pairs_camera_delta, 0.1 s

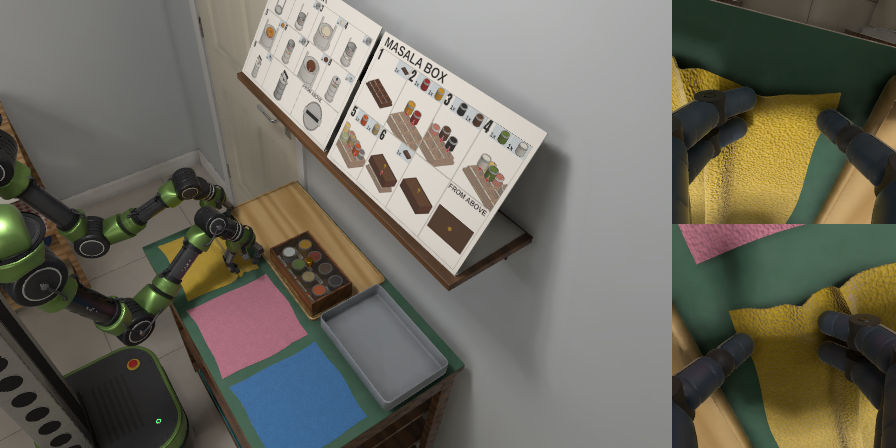R -284 125 1713, 1 69 73, -91 31 -28, 43, tips 0 -29 145, 12 30 146, -12 30 146. L -395 0 1833, 1 69 72, 76 -48 45, 44, tips 0 31 145, 12 -27 146, -12 -33 146. Base. Camera 1343, 0 -69 -72

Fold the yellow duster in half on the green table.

R: position x=+3 y=+1 z=+3 rotation rx=-0.1 ry=-0.1 rz=+0.1 grip=+14 thumb thumb_x=+0 thumb_y=-4 thumb_z=+0 index index_x=+0 index_y=+4 index_z=+1 middle middle_x=+0 middle_y=+5 middle_z=+0 | L: position x=+3 y=+0 z=+3 rotation rx=-0.1 ry=-0.1 rz=+0.0 grip=+11 thumb thumb_x=+0 thumb_y=+2 thumb_z=+0 index index_x=+0 index_y=-3 index_z=+1 middle middle_x=+0 middle_y=-3 middle_z=+0 | base forward=+0 left=+0 turn_left=+0.0
